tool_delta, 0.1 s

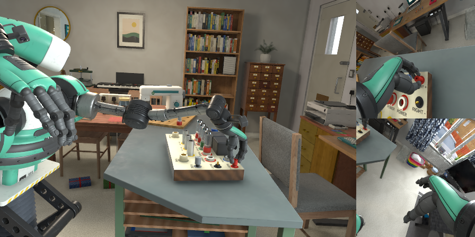R -236 147 442, 1 100 0, 99 -1 -15, 96, tips 15 -12 123, 21 106 124, 4 106 125, -13 107 122, -28 104 102. L 222 357 874, 0 100 -1, -81 -1 -59, 12, tips 14 -32 124, 24 -59 125, 6 -59 124, -10 -40 64, -21 -39 58. Base. Camera 433, 1 24 97, 100 -5 0

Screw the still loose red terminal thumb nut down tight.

R499500500 L500499499500500516488t502482494i498508498m499507497r500500497l501500497 B500500500
